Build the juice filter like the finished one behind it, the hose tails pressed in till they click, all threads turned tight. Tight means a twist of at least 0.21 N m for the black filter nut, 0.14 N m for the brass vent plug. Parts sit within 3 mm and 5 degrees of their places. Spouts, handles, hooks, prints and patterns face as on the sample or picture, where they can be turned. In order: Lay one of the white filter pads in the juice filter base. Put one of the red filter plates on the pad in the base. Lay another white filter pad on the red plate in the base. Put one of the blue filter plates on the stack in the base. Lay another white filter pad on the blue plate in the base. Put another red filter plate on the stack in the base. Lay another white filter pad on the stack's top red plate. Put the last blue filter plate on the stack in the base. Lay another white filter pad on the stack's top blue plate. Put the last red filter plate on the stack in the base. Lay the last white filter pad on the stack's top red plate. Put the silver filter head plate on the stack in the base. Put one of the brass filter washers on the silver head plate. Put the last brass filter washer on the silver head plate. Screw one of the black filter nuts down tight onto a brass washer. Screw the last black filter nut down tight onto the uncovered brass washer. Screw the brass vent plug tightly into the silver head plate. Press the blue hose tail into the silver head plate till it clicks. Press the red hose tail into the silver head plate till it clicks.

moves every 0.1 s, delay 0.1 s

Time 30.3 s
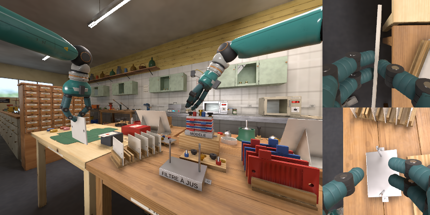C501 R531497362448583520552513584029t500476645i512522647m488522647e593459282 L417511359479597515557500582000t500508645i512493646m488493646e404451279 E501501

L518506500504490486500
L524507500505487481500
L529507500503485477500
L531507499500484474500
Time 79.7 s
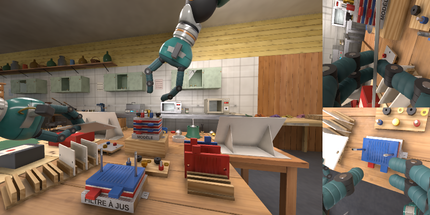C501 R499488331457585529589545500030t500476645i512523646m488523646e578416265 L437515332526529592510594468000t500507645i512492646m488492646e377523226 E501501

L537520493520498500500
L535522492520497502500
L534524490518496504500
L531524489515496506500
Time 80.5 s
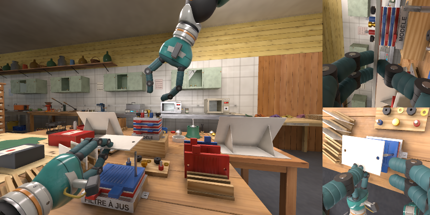C501 R499488331457585529589545500030t500476645i512523646m488523646e578416265 L462530326519489598503599511000t500507645i512492646m488492646e423557203 E501501

hold
L500505502498500501500
L501510503496499502500
L501513503495499503500
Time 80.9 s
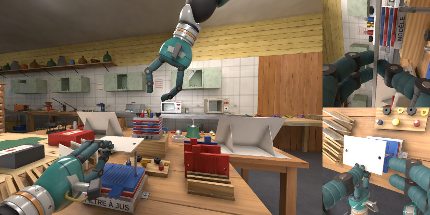C501 R499488331457585529589545500030t500476645i512523646m488523646e578416265 L462532326519490598501600510000t500507645i512492646m488492646e425557203 E501501

L500512502495499502500
L500507502
L500503501
hold
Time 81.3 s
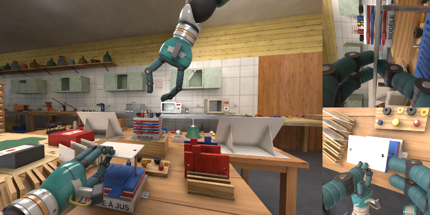C501 R499488331457585529589545500030t500476645i512523646m488523646e578416265 L463536327518496598499600504000t500507645i512492646m488492646e424557204 E501501

hold
hold
L500502500499500501500
L500505500498500502500
L500506500497500501500
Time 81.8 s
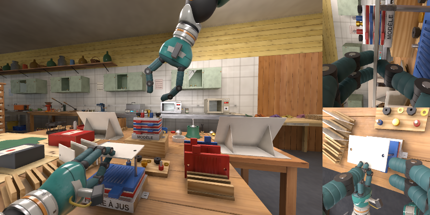C501 R499488331457585529589545500030t500476645i512523646m488523646e578416265 L462537327518497598498600504000t500507645i512492646m488492646e424557204 E501501

L500506500497499500500
L500504500
hold
hold
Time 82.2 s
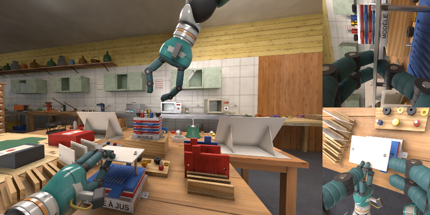C501 R499488331457585529589545500030t500476645i512523646m488523646e578416265 L463539327517500599498600500000t500507645i512492646m488492646e423557204 E501501

hold
R505504503497504502500 L500507500497500501500
R512510506493509504500 L500515500494500502500
R521518510488516507500 L500521500492500502500
R528524513484521510500 L500522500491499502500
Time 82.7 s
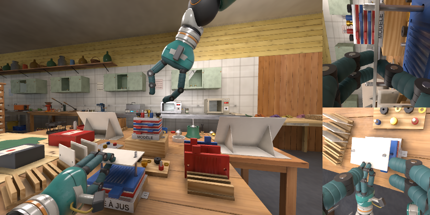C501 R502490332456586528588547492030t500476645i512523646m488523646e579417266 L463542327517504598496600496000t500507645i512492646m488492646e422557204 E501501

R532530515480525512500 L499519500492499502500e492499504
R533532515478527513500 L499513500494500501500t500484492i500514494m500514494
R532533514477527513500 L499506500t500494497i500505498m500505498
R531532514478527513500 L499500500t500501500i500499500m500499500
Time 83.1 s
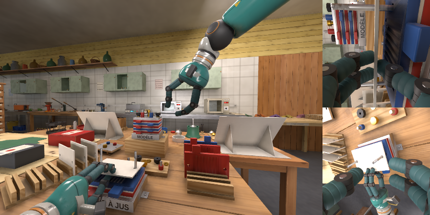C501 R514501338451585520569552450030t500476645i512523646m488523646e587426270 L463550326517515597494599485000t500507645i512492646m488492646e419556205 E501501

R531533514477527514500 L500498500t500502500i500498500m500498500
R530533513477526514500 L500497499t500503500i500497500m500497500
R531533512477526513500e514530507 L499499496t500503500i500496500m500496500
R531532511477526513500e512527505 L498502492t500506500i500495500m500496500
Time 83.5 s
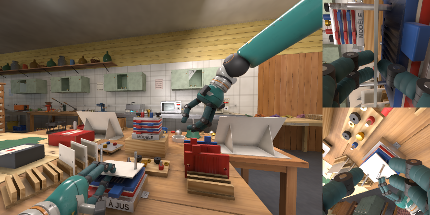C501 R527515343441580514532538413030t500476645i512523646m488523646e596440274 L462550326516516597494599485003t500510646i512489647m488490647e419556206 E501501

R531528511479525512500 L498504489i500497500m500496500
R529525510481523511500 L499505487
R522517507485517508500 L498503485
R514512504490511505500 L497501483
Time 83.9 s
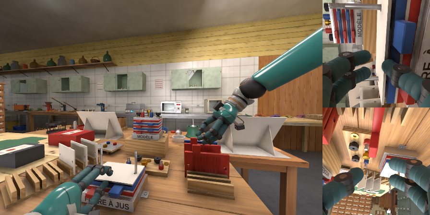C501 R540527348432572513492510401030t500476645i512523646m488523646e601451276 L462551322516516597494599485013t500516646i512485647m488486647e419555201 E501501

R506506502495505502500 L497500483
R502502501499502500500 L498499485
L499499491
hold
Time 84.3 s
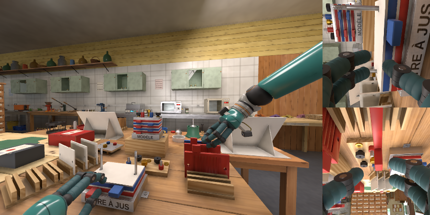C501 R543530349430570513481500402030t500476645i512523646m488523646e602454277 L461551315516516597494599485014t500516646i512485647m488485647e418554193 E501501

hold
hold
R495504500 L499495502498502504500t500508500i500492500m500492500
R490509499t500503500i500496500m500496500 L499487505495504509500
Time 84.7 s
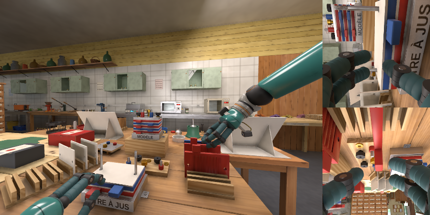C501 R543530349431571513481500402030t500476645i512523646m488523646e602454277 L460551314516516597494599485014t500516646i512485647m488485647e418554192 E501501

R485514500499499500500t500504499i500497499m500497499 L499477510492508514500
R484515502t500516495i500488497m500488497 L499469513490511518500
R485515503t500503500i500498500m500498500 L500463514488514520500
R489512502t500511497i500491498m500491498 L501460514486515519500
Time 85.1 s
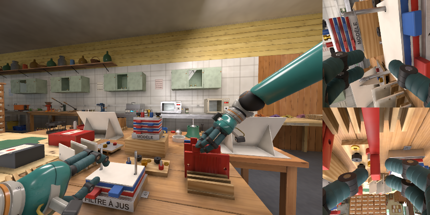C501 R537536349430571512482499402014t500485643i512516645m488516645e599457279 L460540319524532592470592475029t500524646i512478647m488477647e400548211 E501501

R494506501t500497503i500501502m500501502 L501458513484515515500
Rt500500502i500498501m500498501 L503457512483514511500
Rt500503499i500497499m500498499 L505455512481512506500
Rt500520490i500484493m500484493 L508453512479510501500
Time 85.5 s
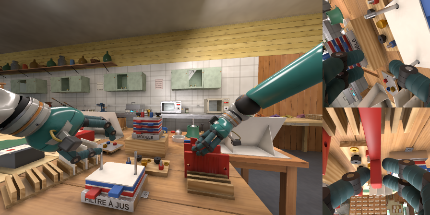C501 R535538350430571512482499402012t500485645i512515646m488515646e597459281 L461522325533557575447577465029t500524646i512477647m488477647e385524243 E501501

Rt500532480i500475487m500475487 L511451511476506494500
R500499500t500531480i500474487m500474487 L514452508473500489500
R500492500m500475488 L517455505472494486500
R500484500 L517460503472488485500
